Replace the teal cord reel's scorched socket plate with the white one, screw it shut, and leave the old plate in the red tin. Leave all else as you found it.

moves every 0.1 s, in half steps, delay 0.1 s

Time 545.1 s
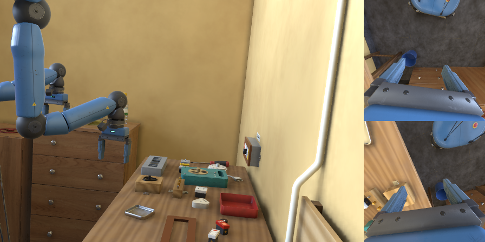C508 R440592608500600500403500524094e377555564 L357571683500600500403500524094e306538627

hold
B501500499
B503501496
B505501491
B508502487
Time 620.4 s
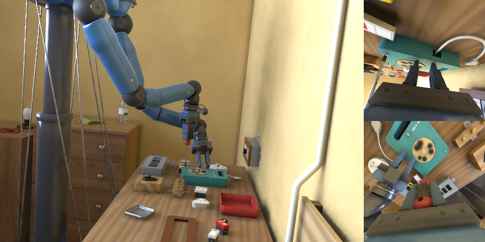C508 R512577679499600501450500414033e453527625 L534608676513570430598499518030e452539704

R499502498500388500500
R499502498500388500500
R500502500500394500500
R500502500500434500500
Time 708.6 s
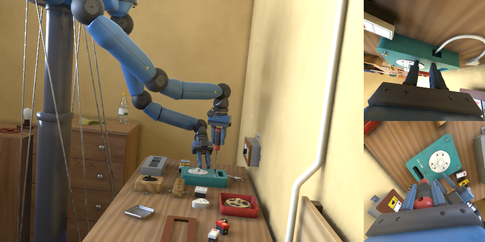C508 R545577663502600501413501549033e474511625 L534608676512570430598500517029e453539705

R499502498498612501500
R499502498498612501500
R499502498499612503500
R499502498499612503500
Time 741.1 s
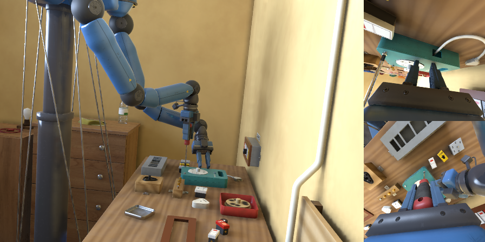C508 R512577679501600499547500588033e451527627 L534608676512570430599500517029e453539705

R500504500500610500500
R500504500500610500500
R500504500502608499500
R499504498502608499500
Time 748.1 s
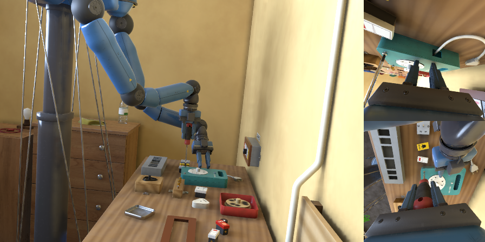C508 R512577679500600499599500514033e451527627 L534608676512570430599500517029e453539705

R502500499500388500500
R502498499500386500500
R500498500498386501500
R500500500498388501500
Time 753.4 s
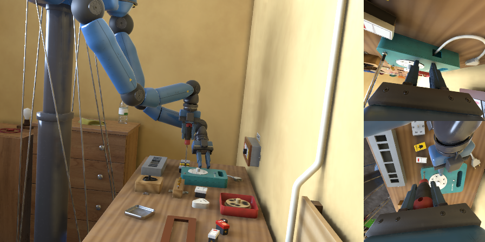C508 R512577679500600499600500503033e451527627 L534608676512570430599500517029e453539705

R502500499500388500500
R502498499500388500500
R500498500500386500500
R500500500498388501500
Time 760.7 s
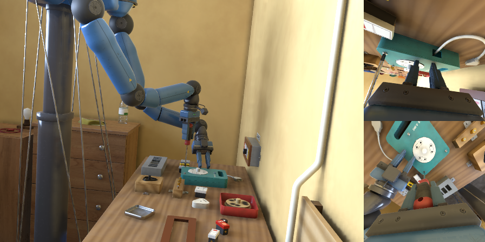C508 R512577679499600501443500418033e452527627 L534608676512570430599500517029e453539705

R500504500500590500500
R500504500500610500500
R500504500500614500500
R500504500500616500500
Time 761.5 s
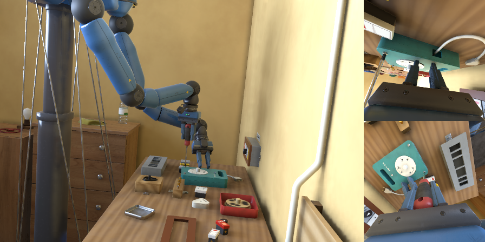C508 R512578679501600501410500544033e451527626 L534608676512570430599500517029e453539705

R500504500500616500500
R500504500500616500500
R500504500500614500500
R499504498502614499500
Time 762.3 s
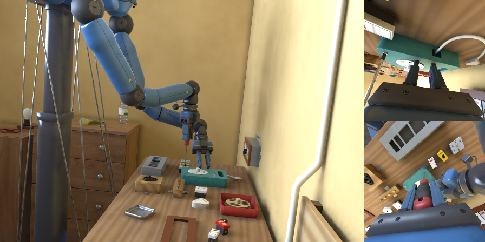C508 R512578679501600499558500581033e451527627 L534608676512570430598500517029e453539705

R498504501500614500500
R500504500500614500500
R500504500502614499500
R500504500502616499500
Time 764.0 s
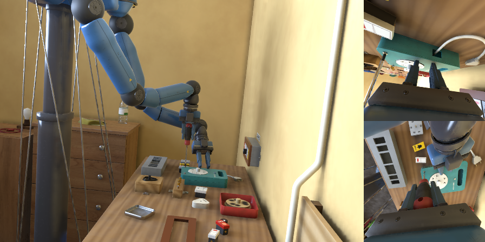C508 R512577678500600499600500508033e452527627 L534608676512570430599500517029e453539705

R502500499500396500500
R502500499500396500500
R500500500500396500500
R500500500500396500500
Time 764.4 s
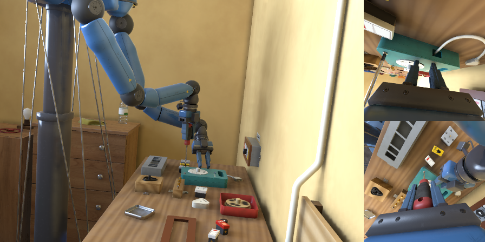C508 R512577679501600499563500577033e451527627 L534608676512570430599500517029e453539705

R500500500498396501500
R500498500498396501500
R501498502500394500500
R501500502500394500500
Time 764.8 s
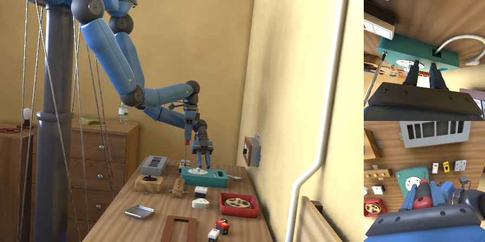C508 R512577679501600500499500600033e451527627 L534608676512570430599500517029e453539705

R500500500500396500500
R500500500500404500500
R500504500500440500500
R500506500500488500500
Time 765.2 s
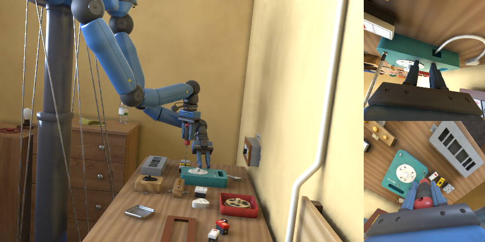C508 R512577679501600501422500562033e451527626 L534608676512570430599500517029e453539705

R500504500500544500500
R500504500500588500500
R500504500500606500500
R500504500500608500500
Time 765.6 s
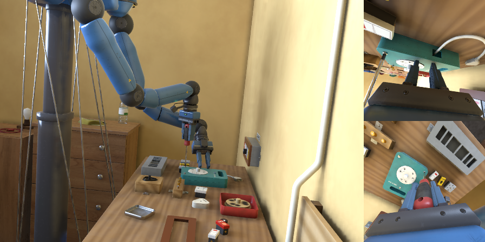C508 R512578679501600501433500574033e451527627 L534608676512570430599500517029e453538705

R500504500500608500500
R500504500500610500500
R500504500501612502500
R499504498502610499500
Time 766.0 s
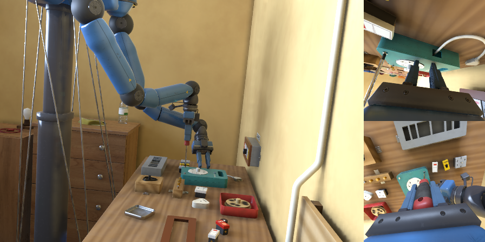C508 R512578679502600499509501600033e451527627 L534608676512570430599500517029e453539705

R499504498502610499500
R500504500500610500500
R500504500501610502500
R500504500500602500500
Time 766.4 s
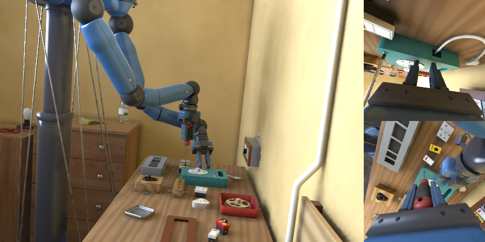C508 R512578679501600499586500551033e451527627 L534608676512570430598500517029e453539705

R500504500500566500500
hold
hold
hold
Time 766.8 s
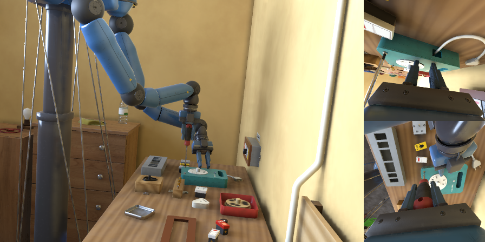C508 R512578679500600498600500505033e452527627 L534608676512570430599500517029e453539705

R500500500500494500500
R500498500500486500500
R502494499501484502500
R502490499501486502500
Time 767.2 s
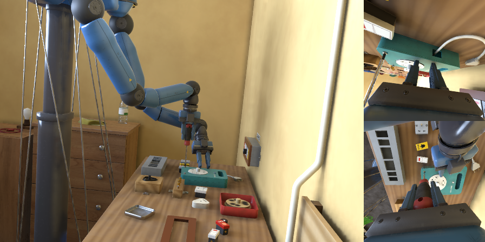C508 R512578679500600499599500512033e451527627 L534608676512570430599500517029e453539705

R501486502500486500500
R501484502500484500500
R502480499500472500500
R502478495500454500500
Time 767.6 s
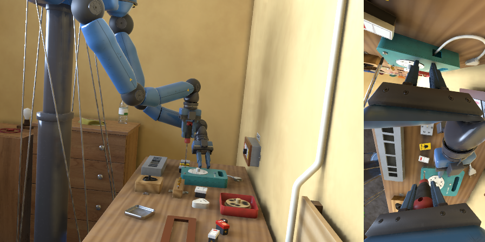C508 R512575678500600499597500525033e452527627 L534608676512570430599500517029e453539705

R502480486501430502500
R501484477501410502500
R501490472501402502500
R500496470499398503500
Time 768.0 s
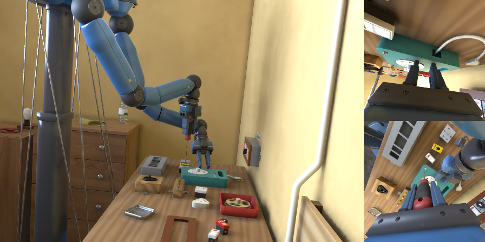C508 R512571676500600500574500567033e452527626 L534608676512570430599500517029e453539705

R500500473498398501500
R501500475500398500500
R501500475501398502500
R500500473501398502500
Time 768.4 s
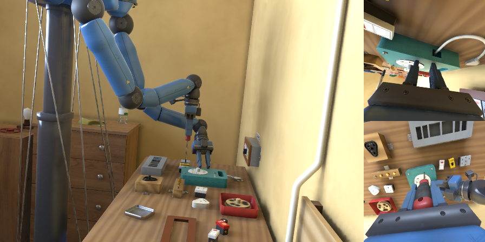C508 R512570669500600499505501600033e450529622 L534608676512570430599500517029e453539705

R498500474501398502500
R499500476500398500500
R498500474500398500500
R500498473500398500500
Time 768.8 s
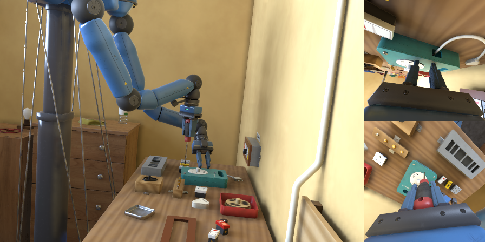C508 R512570663500600500426500568033e449531619 L534608676512570430599500517029e453539705

R499500471503398501500
R498500470503398501500
R497498468500398500500
R499500467499404498500
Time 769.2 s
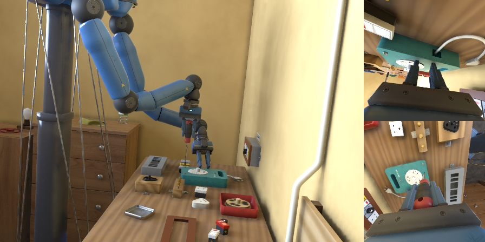C508 R511570656499600501400499496033e447533615 L534608676512570430599500517029e453539705

R500504469502422499500
R498506474502444499500
R499504485500470500500
hold
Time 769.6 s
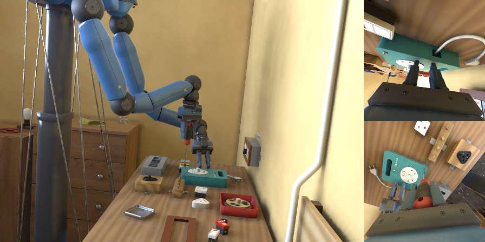C508 R510571650500600501414500448033e444535612 L534608676512570430599500517029e453539705

R501500502500498500500
hold
hold
hold
R503510496500498500500
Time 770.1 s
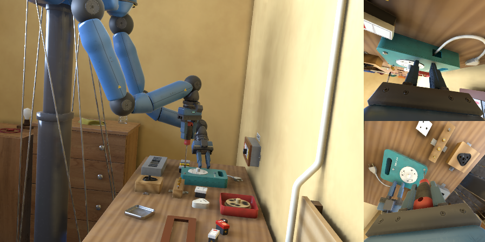C508 R511571650500600501417500445033e444535611 L534608676512570430599500517029e453539705

R504520495
R503520496500498500500
R502516499
R500516500
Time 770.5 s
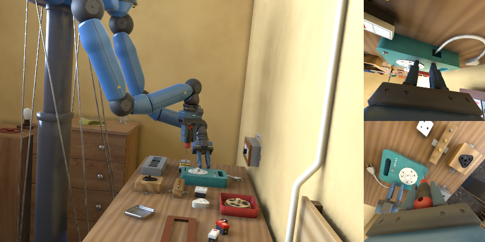C508 R511575649500600501418500443033e444536611 L534608676512570430599500517029e453539705

R500514500
hold
hold
R501502502500546500500
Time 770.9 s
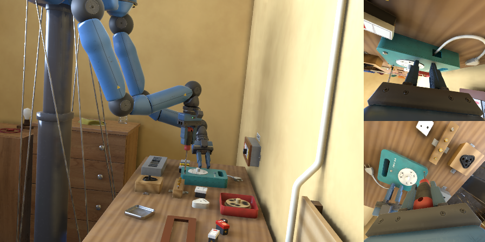C508 R511577649500600501418500443033e443536611 L534608676512570430599500517029e453539705

R501502502500592500500
R500502500500608500500
R500502500500610500500
R500502500500608500500
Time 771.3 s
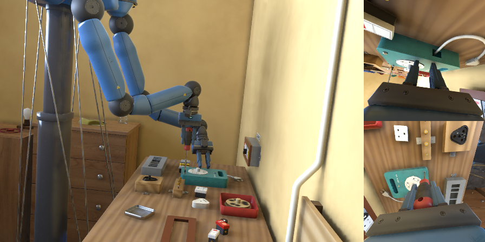C508 R511577649500600501400500495033e443536611 L534608676512570430599500517029e453539705

R500502500500608500500
R500502500500610500500
R500502500500610500500
R500502500503610501500
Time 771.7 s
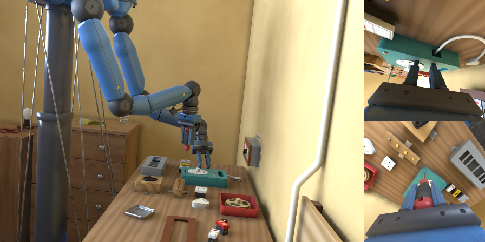C508 R511577649501600500436501577033e443536611 L534608676512570430599500517029e453539705

R500502500503610501500
R501502502500610500500
R501502502500610500500
R500502500502610499500
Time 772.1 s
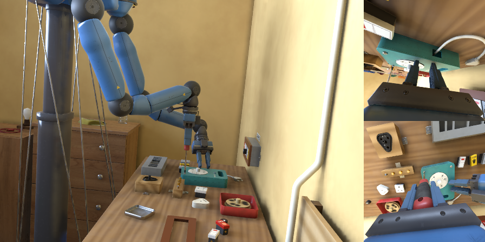C508 R511577649501600499515501599033e443536611 L534608676512570430599500517029e453539705

R500502500502610499500
R500502500503610501500
R501502502503610501500
R501502502500608500500
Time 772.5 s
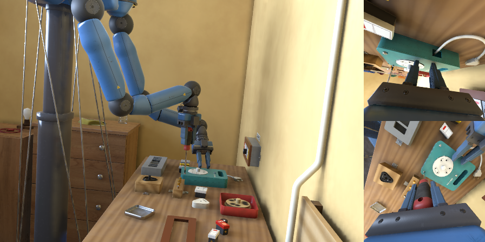C508 R511577649501600499583500555033e443536611 L534608676512570430599500517029e453539705

R501502502500610500500
R500502500502610499500
R500502500502608499500
R501502502502608499500
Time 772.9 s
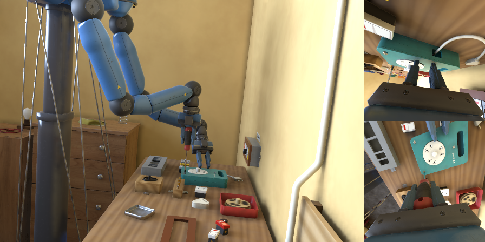C508 R511577649500600498597500476033e444536611 L534608676512570430599500517029e453539705

R501502502502602499500
R501502502502564499500
hold
hold
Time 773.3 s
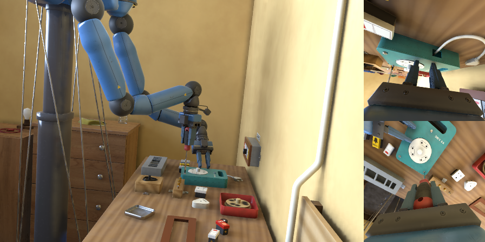C508 R511577649499600499567500425033e444536611 L534608676512570430599500517029e453539705

R501502502500500500500
hold
hold
R500498500
R500494500502492499500
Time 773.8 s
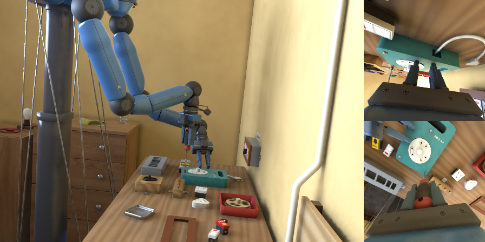C508 R511577649499600499566500425033e444536611 L534608676512570430599500517029e453539705

R500494500503452501500
R500498500501408502500
R503500501500390500500
R503500501500388500500
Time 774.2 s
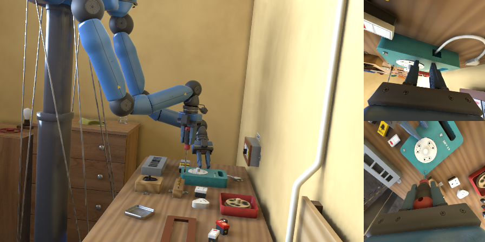C508 R511576649499600499589501454033e444536611 L534608676512570430599500517029e453539705

R500498500500386500500
R500498500500386500500
R500500500500388500500
R500500500500388500500
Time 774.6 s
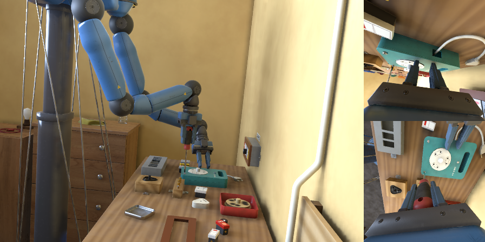C508 R511576649500600499592500538033e444536611 L534608676512570430599500517029e453539705

R502500499500386500500
R502500499500386500500
R500500500500388500500
R501498502500388500500
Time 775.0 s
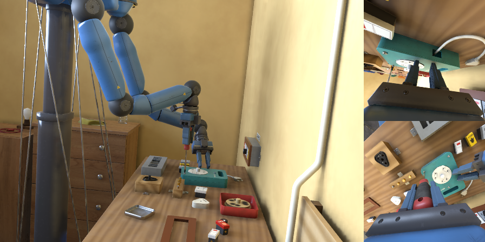C508 R511577649501600499531500595033e443536611 L534608676512570430599500517029e453539705

R501498502500388500500
R500500500500386500500
R500500500500386500500
R500498500500386500500
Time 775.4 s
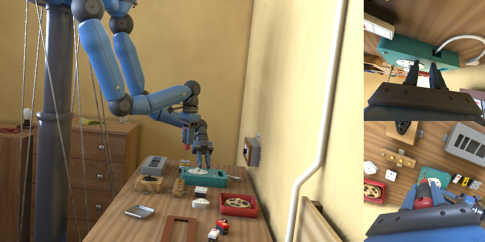C508 R511576649501600500447500585033e443536610 L534608676512570430599500517029e453539705

R501498502500388500500
R501500502500388500500
R500500500500386500500
R500500500500386500500
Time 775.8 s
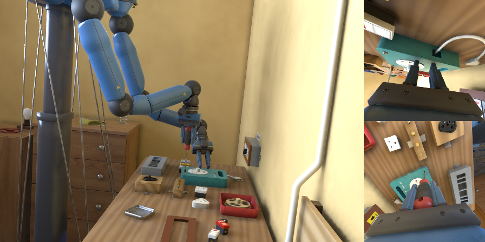C508 R511576649501600501401500515033e443536610 L534608676512570430599500517029e453539705

R500500500500386500500
R500500500500394500500
R500504500500436500500
R500506500499486498500
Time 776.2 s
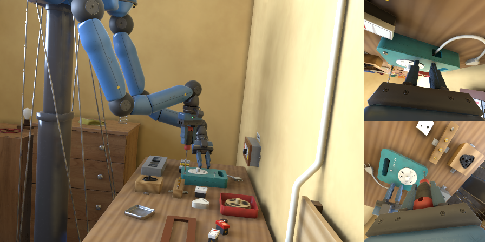C508 R511577649499600501424500435033e444536611 L534608676512570430599500517029e453539705

R500504500500546500500
R500502500500592500500
R500502500500610500500
R500502500500612500500
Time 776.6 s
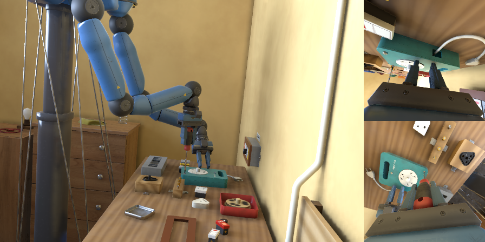C508 R511577649500600501414500449033e443536611 L534608676512570430599500517029e453539705

R502502499500612500500
R500502500500614500500
R500502500500614500500
R500502500500614500500
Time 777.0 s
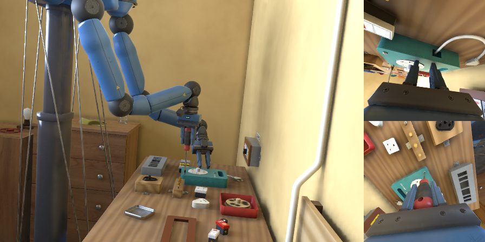C508 R511577649501600501409501542033e443536610 L534608676512570430599500517029e453539705

R500502500501614502500
R500502500501612502500
R500502500500612500500
R500502500500614500500
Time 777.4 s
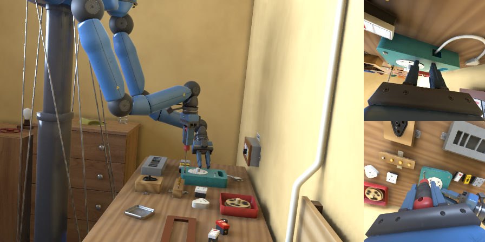C508 R511577649502600500474500596033e443536611 L534608676512570430599500517029e453539705

R500502500501614502500
R500502500501612502500
R500502500500612500500
R500502500500614500500
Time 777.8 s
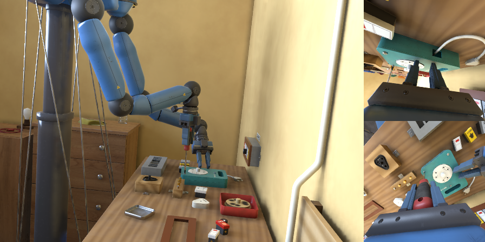C508 R511577649501600499557501582033e443536611 L534608676512570430599500517029e453539705

R500502500502614499500
R500502500502612499500
R500502500502612499500
R501502502500614500500
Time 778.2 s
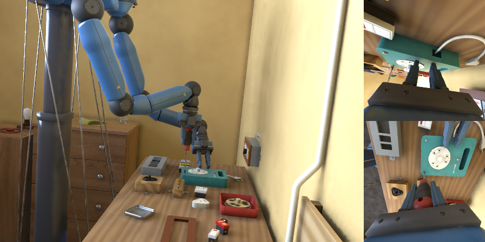C508 R511577649500600498599500510033e443536611 L534608676512570430599500517029e453539705

R501502502500614500500
R500502500502606499500
R500502500502564499500
R501502502500522500500
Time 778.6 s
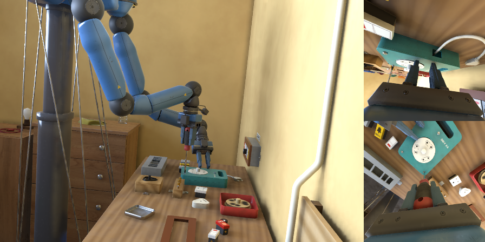C508 R511577649499600499573500432033e444536611 L534608676512570430599500517029e453539705

hold
hold
R500498500
R500494500502490499500
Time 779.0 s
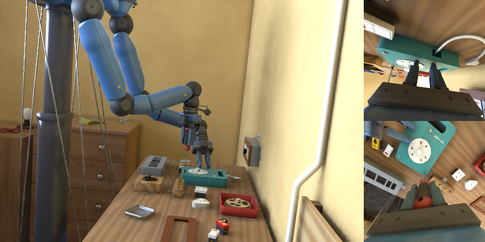C508 R511577649499600499566500425033e444536611 L534608676512570430599500517029e453539705

R500494500503450501500
R502498499500410500500
R503500501500392500500
R501500502500386500500
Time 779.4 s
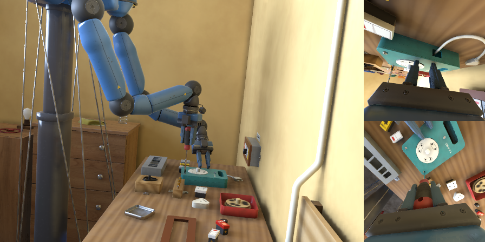C508 R511577649499600499593500463033e444536611 L534608676512570430599500517029e453539705

R500498500500386500500
R500498500500388500500
R500500500500388500500
R502500499500386500500
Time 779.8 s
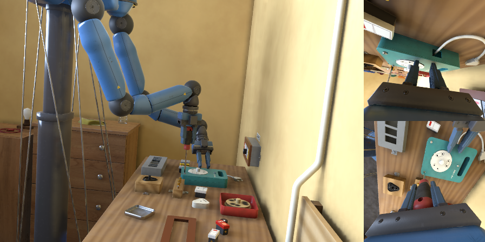C508 R511576649500600499593500538033e443536611 L534608676512570430599500517029e453539705

R502500499500386500500
R501500502500388500500
R501498502500388500500
R500498500500386500500
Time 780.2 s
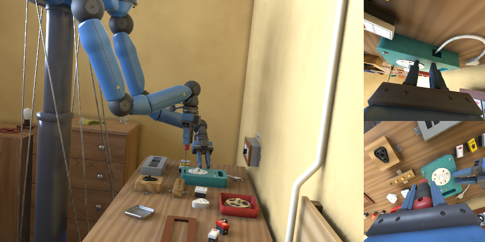C508 R511577649501600500521500598033e443536611 L534608676512570430599500517029e453539705

R500500500500386500500
R500500500500388500500
R500500500500386500500
R500500500500386500500
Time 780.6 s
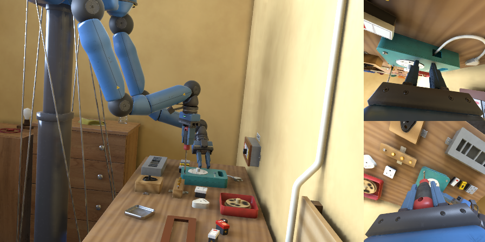C508 R511577649501600501439500579033e443536610 L534608676512570430599500517029e453539705

R501500502500386500500
R501498502500388500500
R500498500500388500500
R500500500499386498500
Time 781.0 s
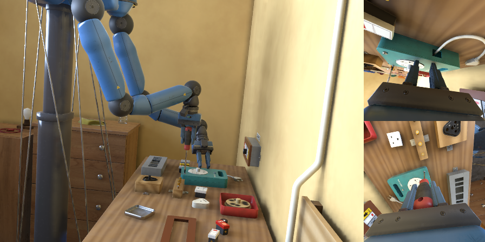C508 R511577649500600502400500504033e443536610 L534608676512570430599500517029e453539705

R500500500499386498500
R500500500500396500500
R500502500500436500500
R500506500500486500500
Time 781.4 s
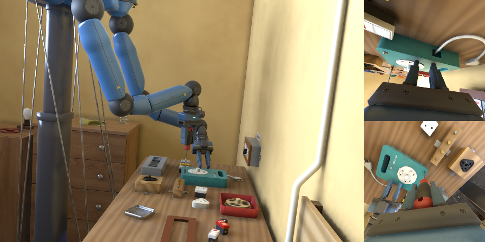C508 R511577649500600501427500432033e443536611 L534608676512570430599500517029e453539705

R500506500500544500500
R502502499500592500500
R502502499500610500500
R500502500500614500500
